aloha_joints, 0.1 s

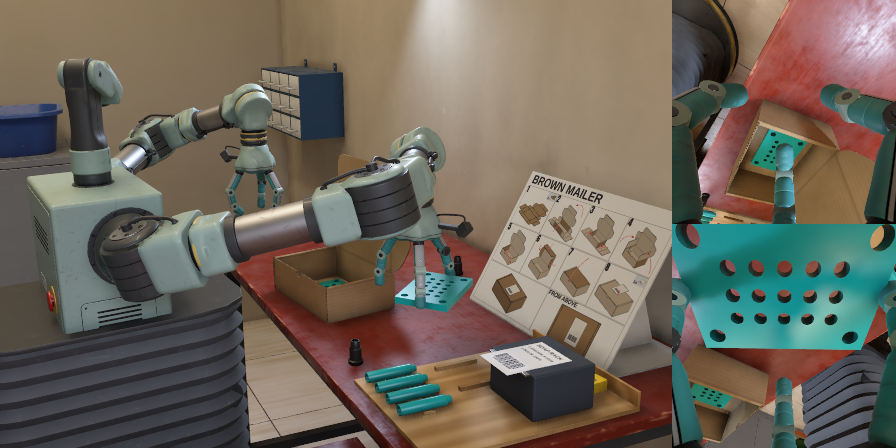R joints 109 40 -100 93 -108 108 13, 525 -211 129, 0 6 -100, -100 -9 -1, 141, tips 0 -85 145, 73 44 145, -57 33 152. L joints 105 57 -82 108 -126 136 59, 440 310 170, 0 0 -100, 55 83 0, 67, tips 0 41 144, 36 -20 144, -36 -20 144. Torso joints 182. Base. Camera -209 -1326 604, 44 86 -26, 88 -47 -3
[1.835, 0.992, -1.428, 1.885, -2.207, 2.374, 1.035, 0.47, 0.000, 0.041, 0.144, 0.036, -0.020, 0.144, -0.036, -0.020, 0.144, 1.902, 0.692, -1.740, 1.618, -1.883, 1.880, 0.222, 0.99, 0.000, -0.085, 0.145, 0.073, 0.044, 0.145, -0.057, 0.033, 0.152, 0.182, 0.000, 0.000, 0.000]

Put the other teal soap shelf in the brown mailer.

[1.835, 0.992, -1.428, 1.885, -2.208, 2.374, 1.036, 0.47, 0.000, 0.041, 0.144, 0.036, -0.020, 0.144, -0.036, -0.020, 0.144, 1.912, 0.653, -1.725, 1.783, -1.868, 1.855, 0.093, 0.87, -0.001, -0.072, 0.150, 0.058, 0.025, 0.151, -0.053, 0.031, 0.152, 0.182, 0.000, 0.000, 0.000]
